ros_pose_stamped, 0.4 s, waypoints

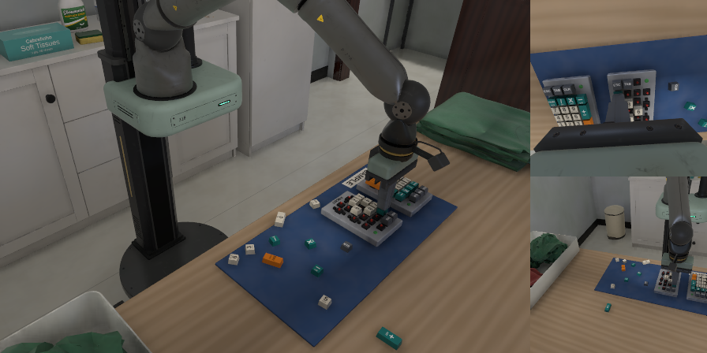R 667 96 56, 0 1 -100, 0 -100 -1, 0. Base. Camera 978 -572 596, -57 59 -57, 70 71 2
pose: {position: {x: 0.6671, y: 0.0957, z: 0.0558}, orientation: {x: -1.000, y: 0.001, z: 0.000, w: 0.004}}
gripper: {position: 0.0000}
base: {forward: 0.0000, left: 0.0000, turn_left: 0.000}

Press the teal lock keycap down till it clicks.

pose: {position: {x: 0.6670, y: 0.0957, z: 0.0380}, orientation: {x: -1.000, y: 0.001, z: -0.001, w: 0.003}}
base: {forward: 0.0000, left: -0.0001, turn_left: 0.000}
